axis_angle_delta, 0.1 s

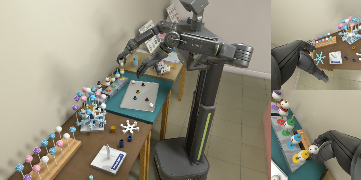R 475 -456 177, 0 0 -100, 99 -14 0, 24, tips 13 22 104, 20 58 105, 5 58 105, -8 35 48, -18 34 44. L 427 375 532, 0 0 -100, -100 0 0, 81, tips 13 10 103, 18 -89 104, 3 -90 105, -11 -90 102, -24 -88 86. Base. Camera 638 1276 1058, -13 -82 -56, -99 16 0

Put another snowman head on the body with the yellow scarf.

right position: 0.0 0.0 -0.9; rotation: -0.92 -0.32 -0.22 0.1; gripper: 0.9; thumb: 0.1 1.5 -0.5; index: -0.1 -0.8 -0.2; middle: 0.1 -0.8 -0.2; ring: 0.0 0.0 0.0; little: 0.0 0.0 0.0
left position: 0.0 0.0 0.0
